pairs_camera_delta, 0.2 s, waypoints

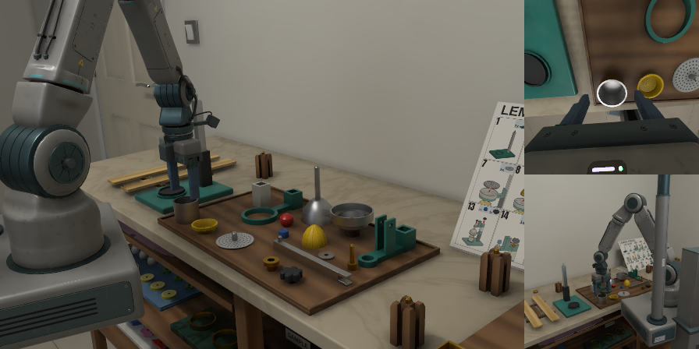R -177 33 1279, 6 95 31, 61 21 -76, 78. Camera 486, -6 -95 -30

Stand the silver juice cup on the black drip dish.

position x=+0 y=+1 z=-1 rotation rx=-0.2 ry=+0.0 rz=+0.2
